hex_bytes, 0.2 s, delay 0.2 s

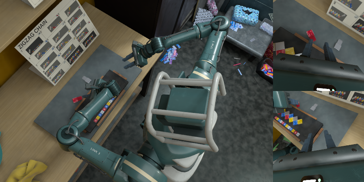R 6 1105 595, -73 67 -14, -19 -1 98, 35. L -196 1149 440, -69 71 15, 21 0 98, 35. Base. Camera 1229, 5 93 37, 100 -6 0

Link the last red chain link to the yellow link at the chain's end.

800800800800800800AF58797D48E89EE81460AAF0800800800
